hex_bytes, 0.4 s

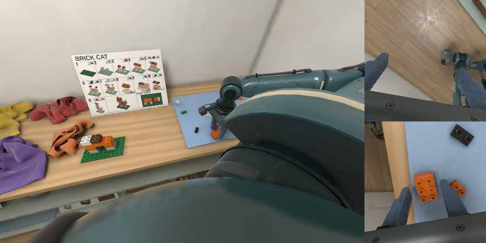R 153 413 340, 0 100 0, -43 0 90, 46. L -550 238 -185, 0 100 0, 72 0 69, 110. Base. Head -44 46. Camera 463, 0 72 69, 100 0 0

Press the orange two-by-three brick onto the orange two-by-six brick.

8078018EA80080080095F800800800800800800000800800800800800
